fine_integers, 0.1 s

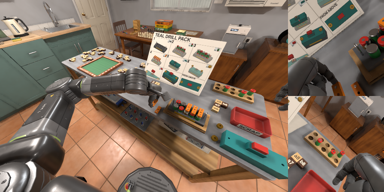R 461 -336 152, 0 0 -100, 98 -17 0, 14, tips 15 26 124, 15 66 125, 6 44 75, -10 40 66, -21 39 60. L 453 87 25, 0 0 -100, -95 30 0, 27, tips 15 -18 124, 15 -75 125, 6 -44 63, -10 -42 56, -22 -42 51. Base. Head 18 40. Camera 134 26 416, 64 24 -73, 31 -95 -4
46123,-33558,15161,24055,20168,23,1393,1511,2623,12411,1524,6649,12532,623,4383,7472,-950,4039,6622,-2142,3944,5973,45318,8672,2488,18562,-25306,36,2693,1479,-1767,12426,1472,-7484,12518,617,-4436,6316,-967,-4226,5586,-2193,-4220,5084,0,0,0,3145,6997

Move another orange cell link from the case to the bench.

46128,-33554,15162,24051,20164,16,1397,1513,2686,12403,1491,6647,12525,612,4396,7480,-1015,4036,6616,-2077,3931,5966,45353,8980,-9,18571,-25277,-14,1150,1588,-3662,12039,1773,-5503,12075,618,-4439,6307,-977,-4245,5574,-2154,-4187,5128,14,22,4,3138,6996
